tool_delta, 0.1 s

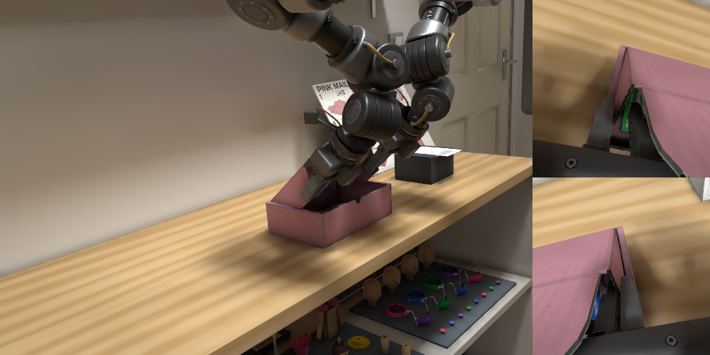R 207 275 1077, -49 72 50, 73 1 69, 2. L 61 278 932, -48 72 51, 71 -2 70, 18. Base. Camera 384, -2 25 97, 100 9 0

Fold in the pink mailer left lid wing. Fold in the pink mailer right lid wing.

R498500503500497500498 L500500501500499500505 B500500500
